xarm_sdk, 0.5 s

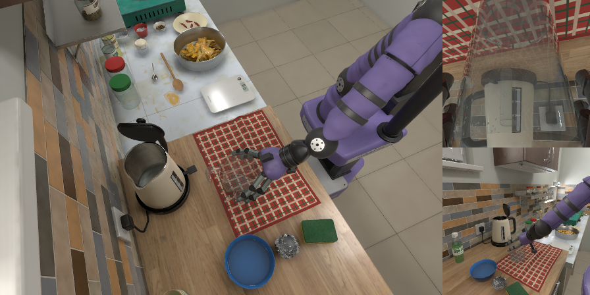R 542 142 108, 72 -23 -66, 31 95 0, 126, tips 19 -73 147, 18 70 148, -18 72 148, -18 -74 147. Camera 686 411 825, -15 -47 -87, -92 38 -4
arm.set_servo_cartesian([542.2, 141.5, 107.6, 179.6, 49.1, 161.5])
arm.set_gripper_position(850)
arm.move_thumb(18.9, -72.6, 147.5)
arm.move_index(18.4, 69.8, 148.1)
arm.move_middle(-18.4, 71.9, 147.7)
arm.move_ring(-18.4, -73.5, 146.8)

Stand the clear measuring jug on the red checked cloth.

arm.set_servo_cartesian([530.7, 144.7, 113.8, 179.5, 49.0, 161.5])
arm.move_thumb(18.9, -74.5, 147.2)
arm.move_index(18.4, 73.4, 147.4)
arm.move_middle(-18.4, 75.8, 146.2)
arm.move_ring(-18.4, -74.2, 147.0)
